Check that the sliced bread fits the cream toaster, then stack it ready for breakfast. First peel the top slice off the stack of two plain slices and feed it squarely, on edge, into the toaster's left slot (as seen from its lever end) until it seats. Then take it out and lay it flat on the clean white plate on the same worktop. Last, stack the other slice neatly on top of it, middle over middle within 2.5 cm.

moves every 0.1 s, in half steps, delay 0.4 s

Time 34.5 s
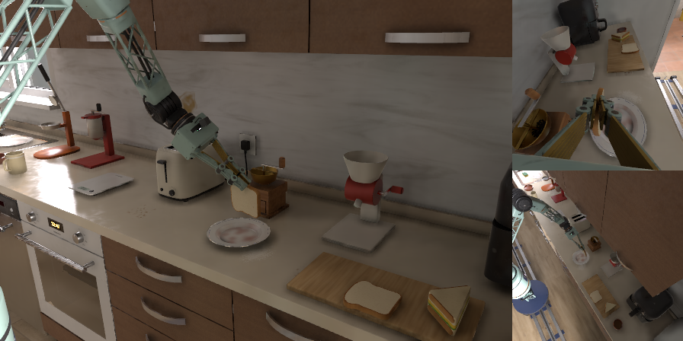C519 R484618564570567476444531423006e390466524

R494554491518500486500
R493550487518500486500
R488540482520500486500
R486528478520498486500
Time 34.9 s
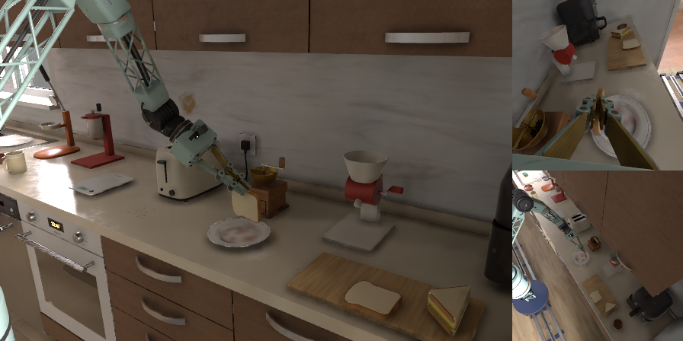C519 R483625563574565482446541426006e392468526

R481520477520498486500
R481518475518500488500
R483520475518500488500
R485526474518502486500
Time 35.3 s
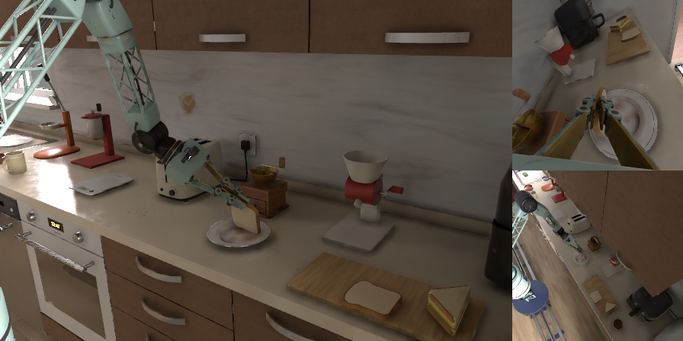C519 R481634559581558491452557433006e393474532

R483532475517502484500
R484538479517500484500
R486542478518500486500
R488542482516502489500
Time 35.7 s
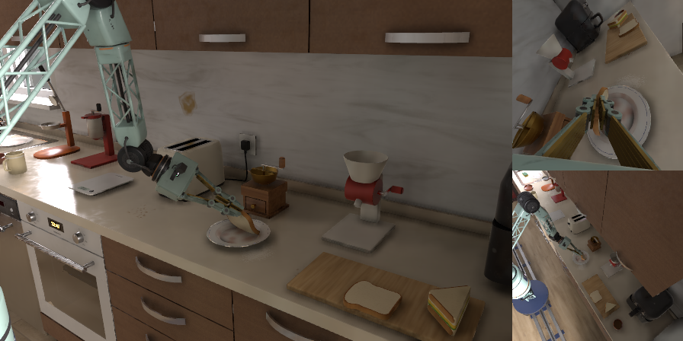C519 R477639553586551499458570442006e395479537

R491536487512502489514
R497520493
hold
R500500498
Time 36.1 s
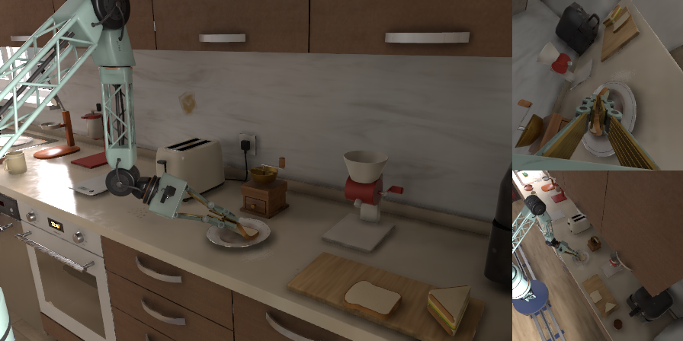C519 R473647549590542506465581453006e398493547

hold
hold
hold
R496490499500500500518
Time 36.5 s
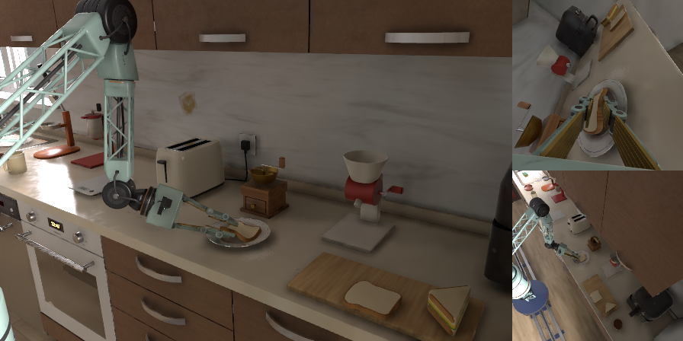C519 R473650548592540506467583455020e399498550

R487480496500500500532
R478474494
R475472495500500500540
R482456500500500500539
R491438506500502500540
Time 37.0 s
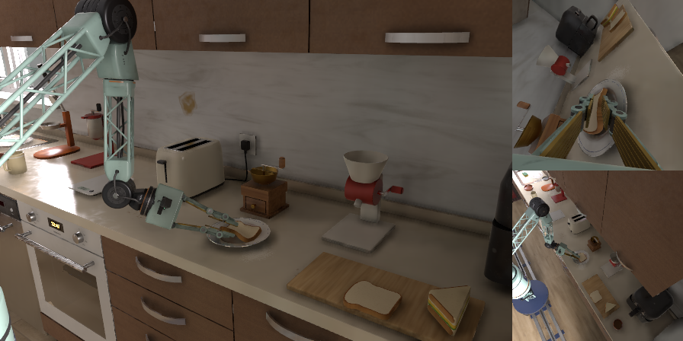C519 R472648548592540506467583455020e398496550

R495424507500502500534
R494424511500500500532
R496436509
R497454507
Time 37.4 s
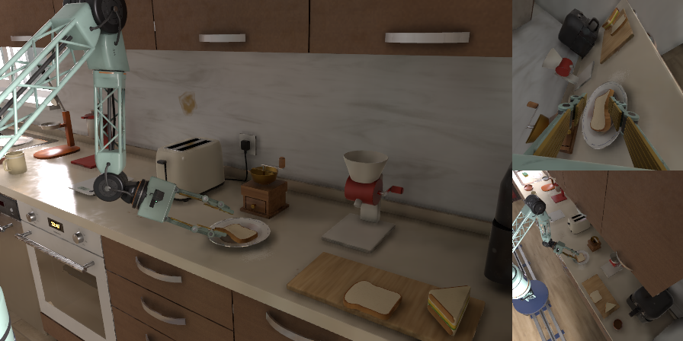C519 R468640547592540507467583455071e392486545

R501476504
hold
hold
hold
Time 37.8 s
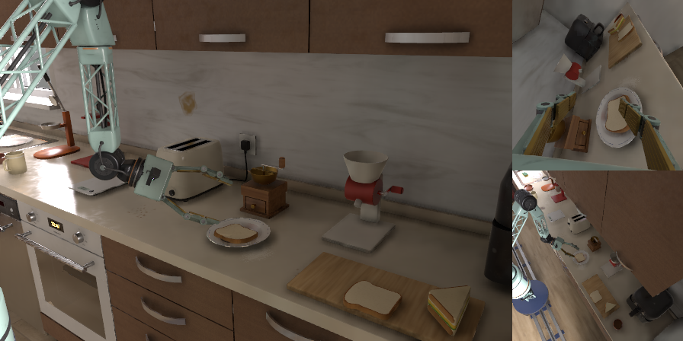C519 R467625549591540507467583455110e385473534

R514500487501502506500
R531502472503502516500
R550502454505500526500
R559502448506500531503
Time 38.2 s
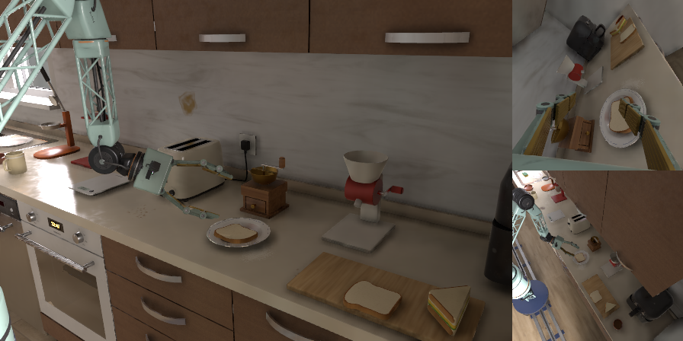C519 R467623550591540506467583455110e385472534

R562502443508500531500
R562502443508500529500
R562500443506498529500
R565500445506496529500
